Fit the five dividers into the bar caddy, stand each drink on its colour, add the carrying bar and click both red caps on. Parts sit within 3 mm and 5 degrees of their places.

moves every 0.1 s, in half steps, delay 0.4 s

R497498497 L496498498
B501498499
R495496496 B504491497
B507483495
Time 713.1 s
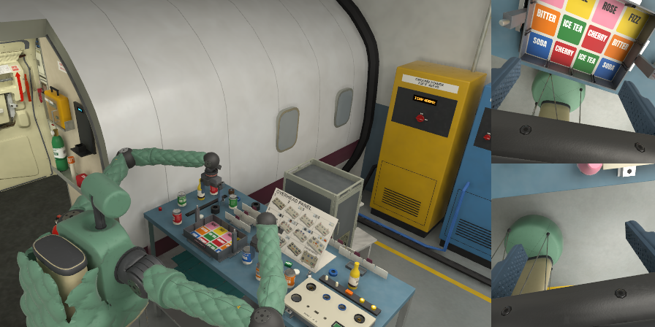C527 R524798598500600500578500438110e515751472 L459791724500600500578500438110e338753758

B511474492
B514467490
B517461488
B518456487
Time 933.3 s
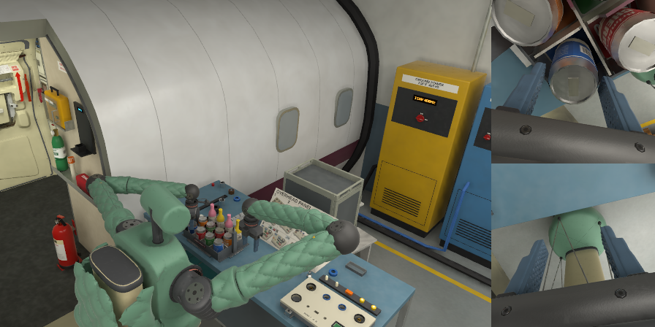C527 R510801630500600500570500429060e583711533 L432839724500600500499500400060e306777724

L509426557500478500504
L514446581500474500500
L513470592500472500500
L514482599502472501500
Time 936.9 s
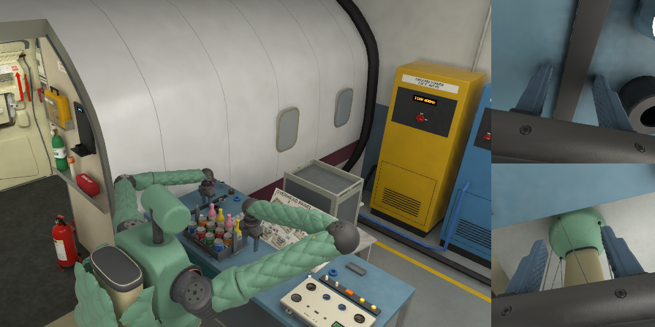C527 R510801630500600500570500429060e583711533 L446857803500600500571500430046e337784739

hold
hold
hold
hold
hold
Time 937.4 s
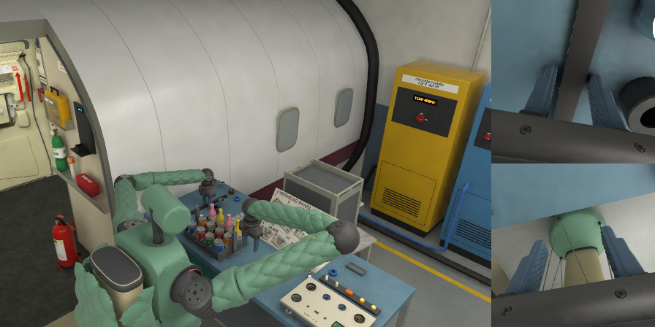C527 R510801630500600500570500429060e583711533 L446858803500600500571500430025e337784739

L499474497
L499450497502494501500e513484506
Re503504512 L501426494502482501500
L502406490500470500500e511478505
Re502502514 L503402484498466499500
L505406476500464500500e508490502
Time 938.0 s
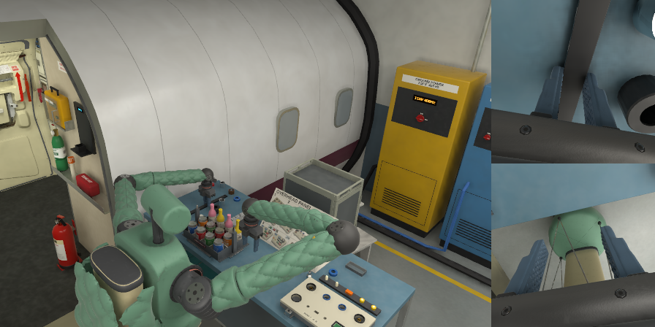C527 R510801630500600500570500429060e583711533 L446856803500600500571500430023e337784739

L508404468500466500500e507484503
L507416457499466502500
L511420448500466500500
L512428435500464500500
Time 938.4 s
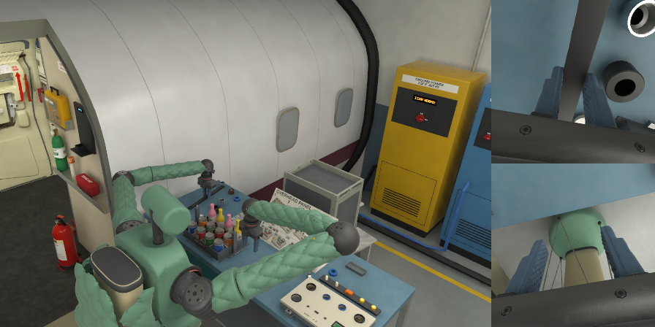C527 R510801630500600500570500429060e583712533 L446839802500600500584500445023e335778738

L514438425500464500500
L517448420498466499500
L518462413498466499500
L517472409500464500500e505494502
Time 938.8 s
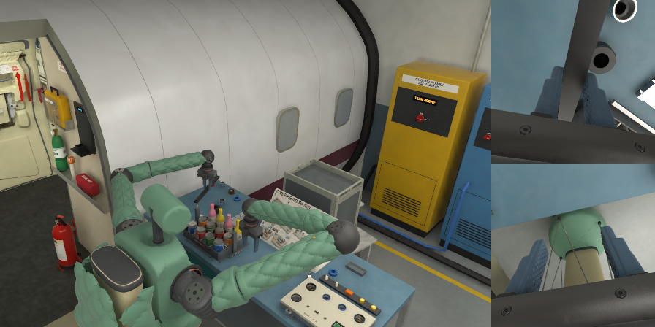C527 R510801630500600500570500429060e583711533 L448820793500600501595500469023e334774738

L517482409499466502500e512490503
L520488404498464499500
L519494405498464499500
L519494405498466499500
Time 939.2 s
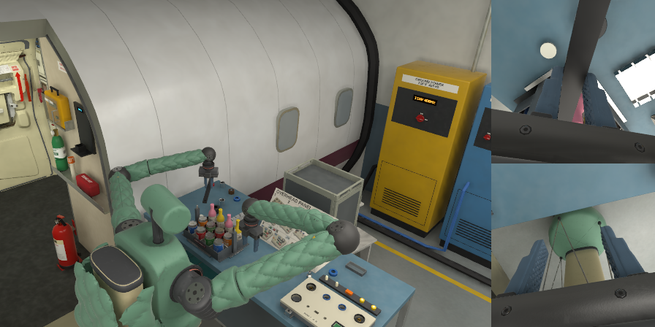C527 R510801630500600500570500429060e583711533 L452809776500600501600500496023e332772737

L519500405500466500500
L519500405500464500500
L520502404498464499500
L519504405498466499500e531494510
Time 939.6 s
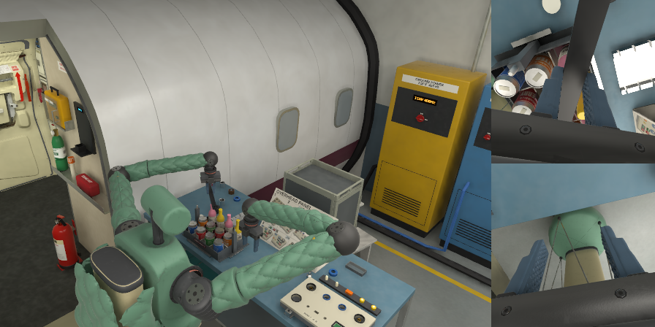C527 R510801630500600500570500429060e583712533 L456807756500600500597500524023e332770737

L517508411500468500500
L515512419500468500500
L512520440498474499500
L509520460498482499500
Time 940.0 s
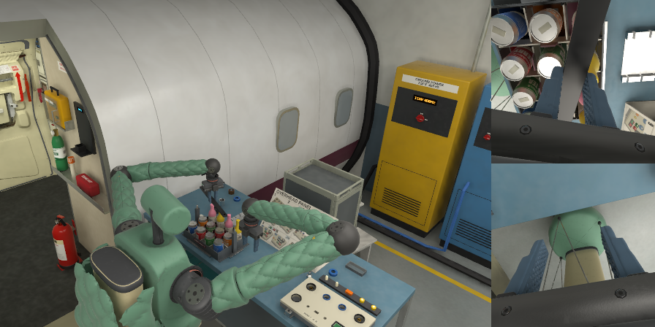C527 R510801630500600500570500429060e583712533 L460808736500600500587500549023e335771738

L503510479
L499500493500498500500
L499496497
hold
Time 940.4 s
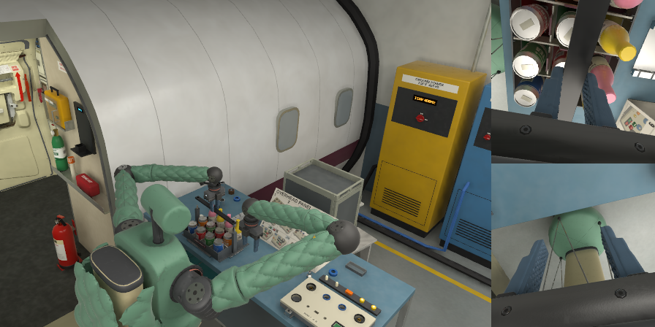C527 R510801630500600500570500429060e583711533 L463811719500600500574500568023e340770740

L502498496
L502512496
L501526498502500501500
L499526497
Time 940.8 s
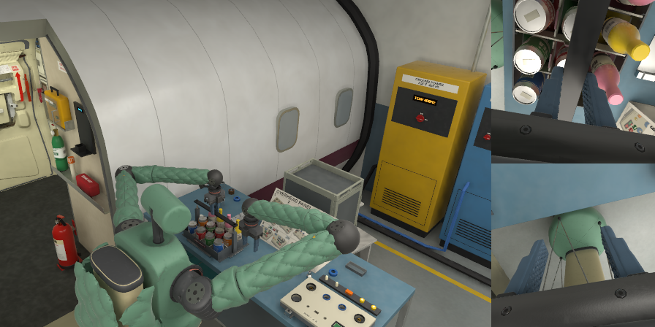C527 R510801630500600500570500429060e583711534 L464813717500600500571500570023e340771740

L499518497
L499516497
L500518496
L500518496
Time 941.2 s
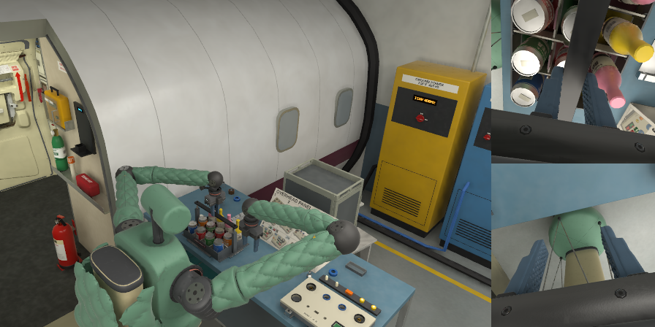C527 R510801630500600500570500429060e583711533 L464817717500600500571500570023e341772740

L499514497
L501506498
hold
hold
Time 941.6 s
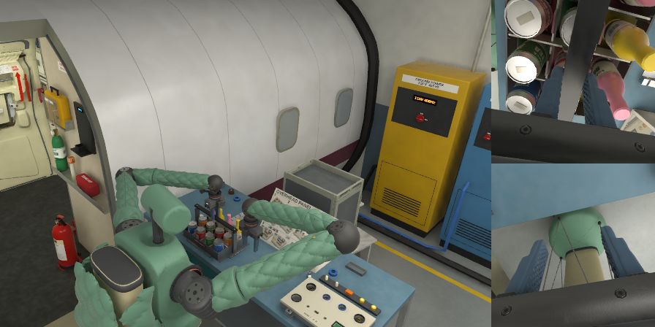C527 R510801630500600500570500429060e583711533 L464822717500600501571500570023e340774740

L500498496500500500513
hold
hold
hold
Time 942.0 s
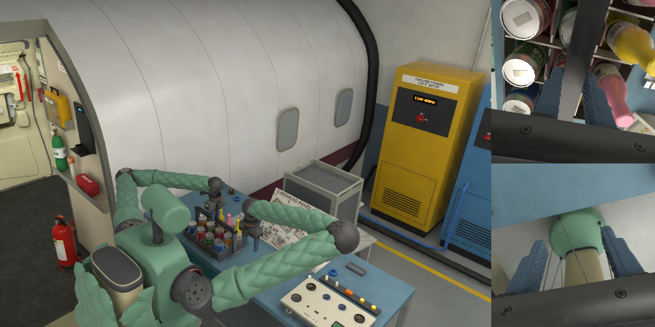C527 R510801630500600500570500429060e583711533 L464824717500600500571500570023e340775740

L499492497
L498472499e508490502
L492454503500502500500e500484500
L462458525500512500500e466488489
L429472549500522500503e432498476
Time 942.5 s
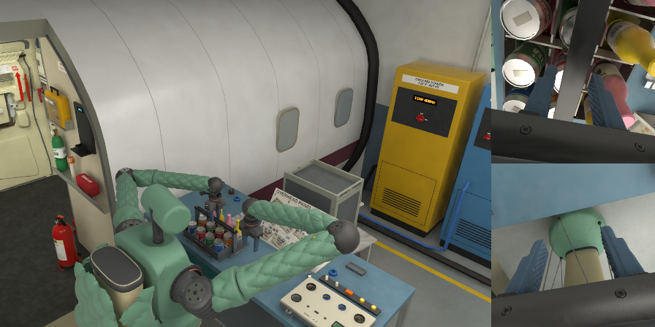C527 R510801630500600500570500429060e583711533 L464824717500600500571500570036e340775740

L410480562500526500500e412504466
L410490562500526500500e415502464
L414494562500526500500
L415494565502526501500
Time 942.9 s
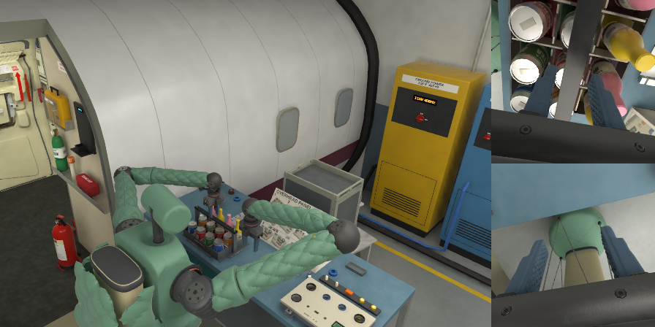C527 R510801630500600500570500429060e583711534 L461818720500600500574500567036e336772739

L416494563502526501500
L412496563500526500500
L409496564500526500500
L412496563502526501500
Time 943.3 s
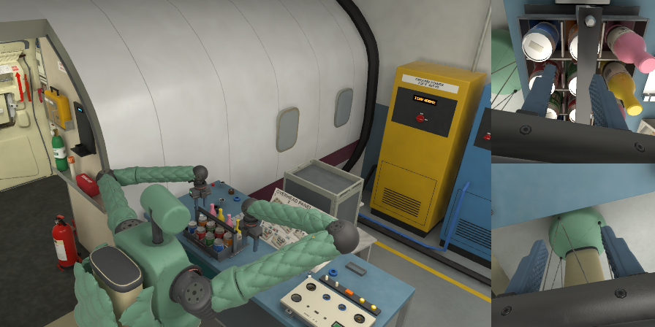C527 R509801630500600500570500429060e583711533 L441815734500600500586500551039e315772730

L412498563501526503500
L412502563499526502500
L415506560500526500500
L414510562502526501500
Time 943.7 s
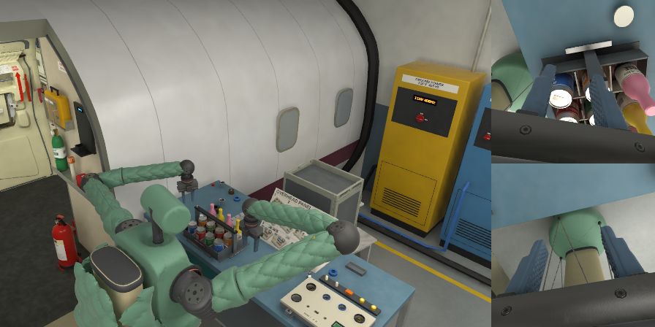C527 R510801630500600500570500429060e583711533 L422815749501600500594499533039e299774719

L415516560502526501500
L418524559502526501500
L419536557502526501500e480506482
L428548553500526500500e486508487
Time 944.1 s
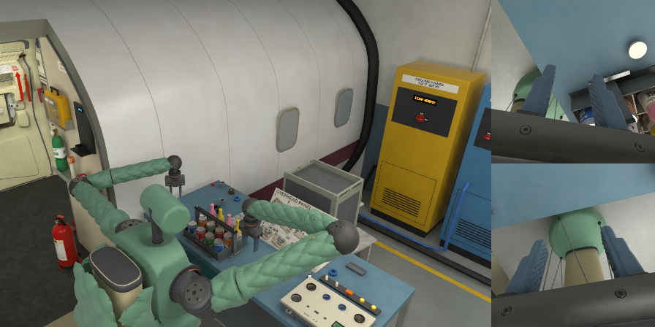C527 R510801630500600500570500429060e583712533 L402816763500600499599500514039e288774710

L441562543500526500500e492506494
L455572532502524501500e497502501
L473566516502518501500e502502505
L489548504502512501500e507500510
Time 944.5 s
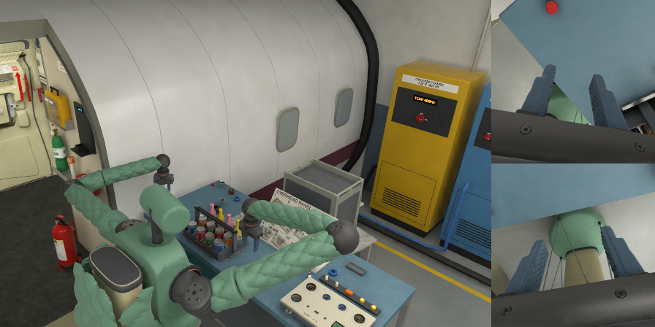C527 R510801630500600500570500429060e583712533 L384822777500600500600500494039e281774703

L498522499502508501500e509500509
L500504496e508502510
L500496496
hold
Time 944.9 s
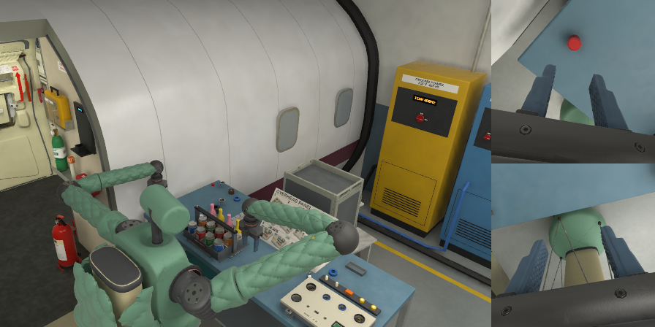C527 R510801630500600500570500429060e583712533 L373838785500600500597500476039e278775701

hold
hold
L502514505
L506532511
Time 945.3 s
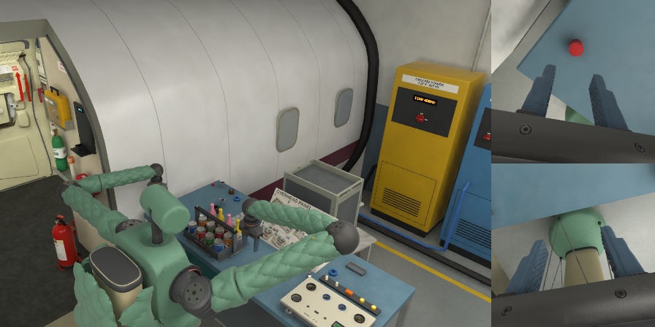C527 R510801630500600500570500429060e583712533 L373841785500600500596500473039e278775701

L507550514
L505558513
L502546505
L500530500
L499514497
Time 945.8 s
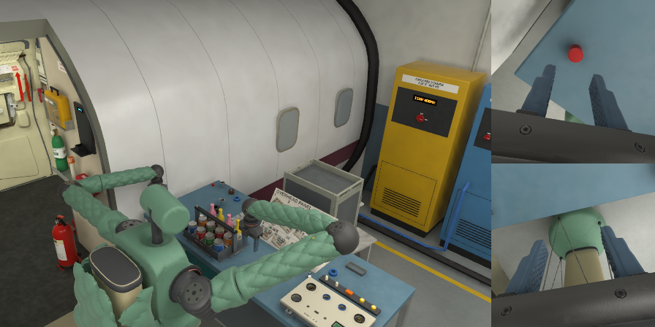C527 R510801630500600500570500429060e583712533 L374845786500600500596500473039e280775702

L500506496
hold
hold
L501496498500500500461
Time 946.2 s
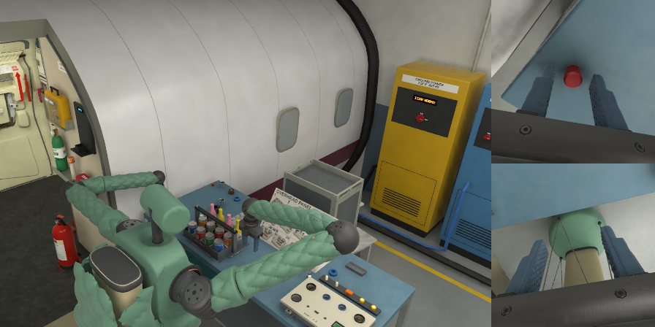C527 R510801630500600500570500429060e583712533 L374856789500600500596500473039e282775705

hold
hold
L499496497
hold
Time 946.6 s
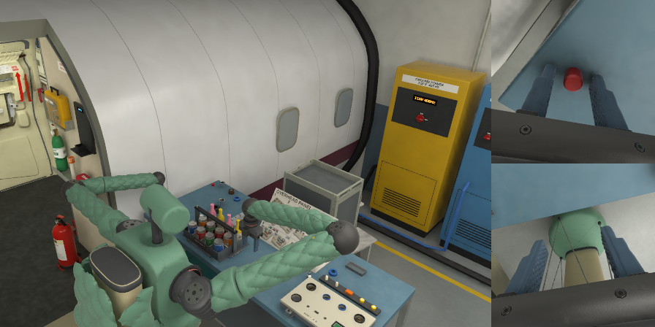C527 R510801630500600500570500429060e583712533 L374857788500600500596500473039e282775705

hold
L499472497
L502446496
L509416491
R500498496 L516398483
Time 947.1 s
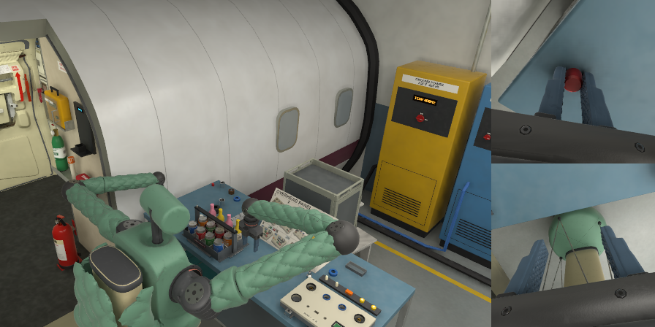C527 R510801630500600500570500429060e583712533 L374857789500600500596500473018e282775705

L527396475
L538400465
L552414453
L561424444
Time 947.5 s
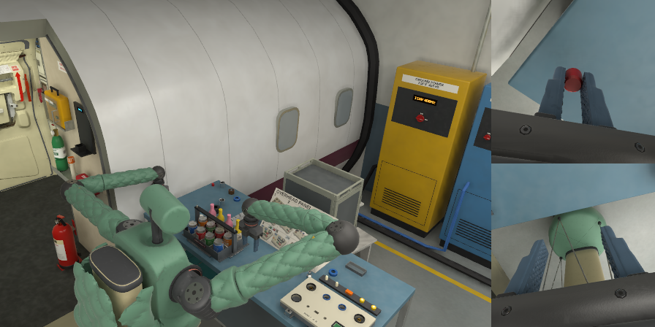C527 R510801630500600500570500429060e583712533 L375844788500600500596500473018e281775704

L568436439
L573448437
L577458432
L581466429
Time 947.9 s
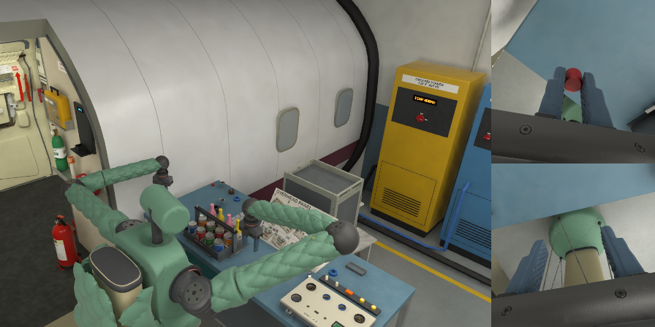C527 R510801630500600500570500429060e583712533 L385824779500600500596500473018e282774704

L579472428
L581478429
Re501504512 L582484426e557494544
L582486426
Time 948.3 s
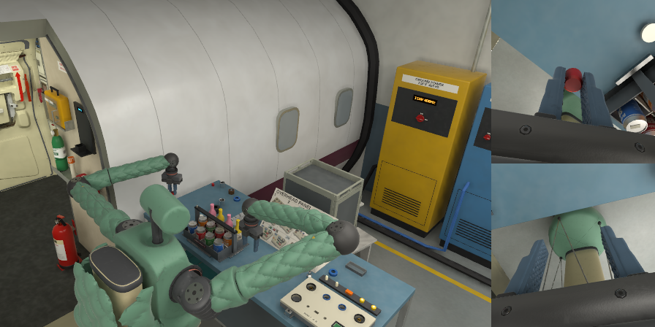C527 R510801630500600500570500429060e583712533 L401814766500600500596500473018e287774710

L590488418
L586494423
L584496426
L581496429e579494545
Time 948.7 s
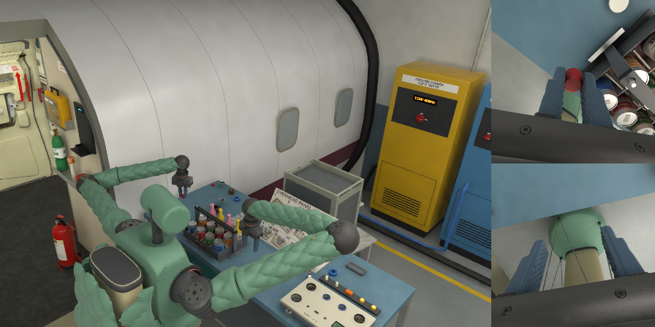C527 R510801630500600500570500429060e583712533 L418811751500600500596500473018e296774717

L582496426e589492545
L582496427e595492543
L582498427e598492540
L584496426
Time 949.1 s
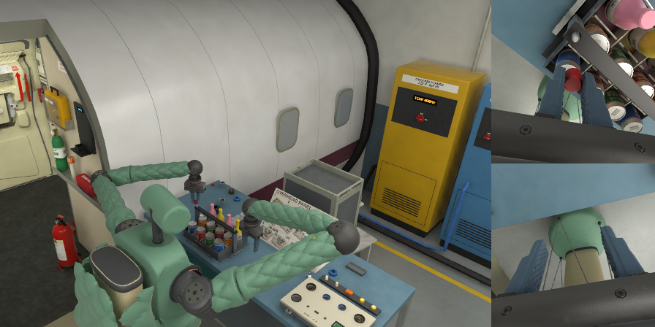C527 R510801630500600500570500429060e583712533 L438810735500600500596500473018e311772727

L582496426
L582496426
L582498426
L584498426e618490521
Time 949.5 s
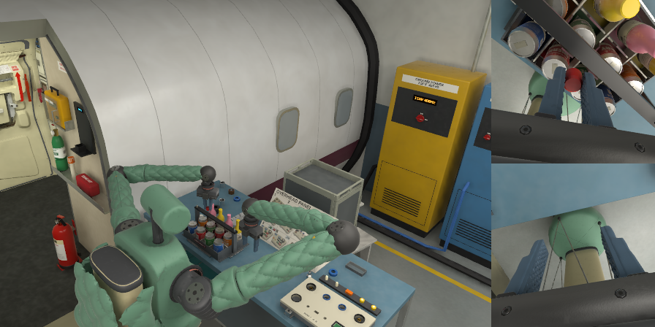C527 R510801630500600500570500429060e583712533 L456810719499600500596501473018e330770736

L578496430
L571496436
L558498445
L542496462
